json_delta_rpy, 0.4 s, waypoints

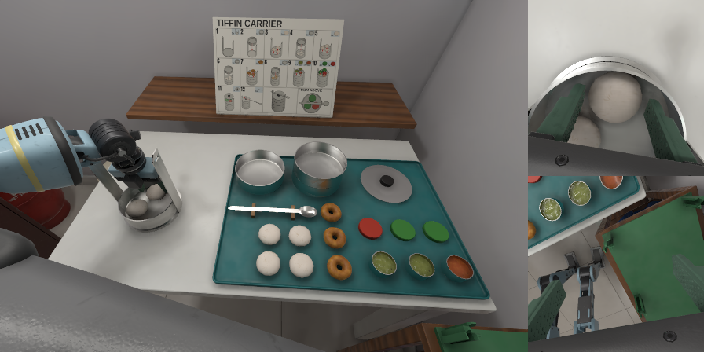R 368 -342 317, 0 -1 -100, 0 -100 1, 110. L 485 436 44, 16 4 -99, 22 -98 0, 62. Base. Head 16 49. Camera 178 21 573, 63 18 -76, 27 -96 0

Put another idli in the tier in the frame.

{"right": {"position": {"x": -0.4, "y": -0.3, "z": 0.1}}, "left": {"position": {"x": -0.2, "y": -0.8, "z": 162.5}, "rotation": {"roll": 0.0, "pitch": -0.2, "yaw": -0.1}}, "base": {"forward": -0.1, "left": 0.0, "turn_left": 0.0}, "head": {"pan": -0.1, "tilt": 0.0}}
